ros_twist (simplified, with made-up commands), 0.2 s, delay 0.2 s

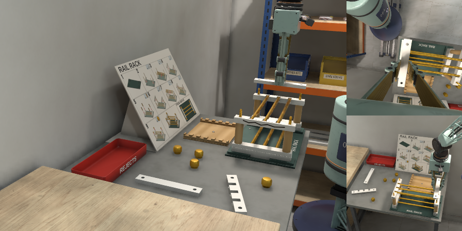R 430 -206 1002, 0 -1 -100, 93 36 0, 27. Base. Camera 1700 452 1316, -69 -65 -32, -69 72 3

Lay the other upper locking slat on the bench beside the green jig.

twist: {linear: {x: 0.225, y: 0.070, z: 0.037}, angular: {x: 0.00, y: 0.00, z: 0.00}}
gripper: {position: 0.015}
cmd_vel: {linear: {x: 0.000, y: 0.000}, angular: {z: 0.00}}
